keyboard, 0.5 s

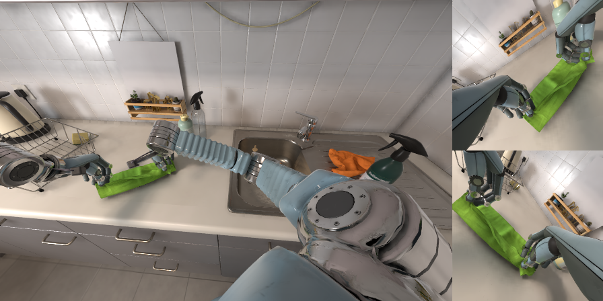R -246 430 407, 9 99 -12, -58 16 80, 0, tips 15 79 127, 25 94 127, 6 96 128, -11 90 123, -28 93 107. L -422 415 324, 4 98 -18, 21 -18 -96, 0, tips 16 -81 124, 24 -92 128, 8 -92 128, -11 -90 123, -28 -92 106. Camera 481, 0 65 76, 100 0 0

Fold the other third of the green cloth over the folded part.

R> a14 f11 w30 k6 l5 L> a19 f22 w43 k7 l1
